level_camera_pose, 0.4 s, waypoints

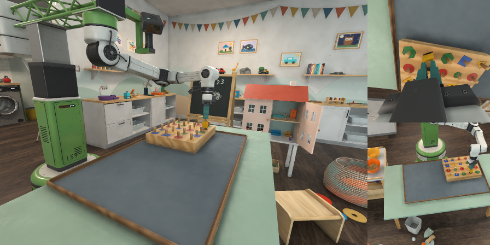R 125 182 884, 0 100 0, -9 0 -100, 12. Base. Camera 1050, 1 24 97, 100 -3 0
R531545471500600500491500400012 B500500500

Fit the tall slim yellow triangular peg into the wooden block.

R532548471500600500491500400000
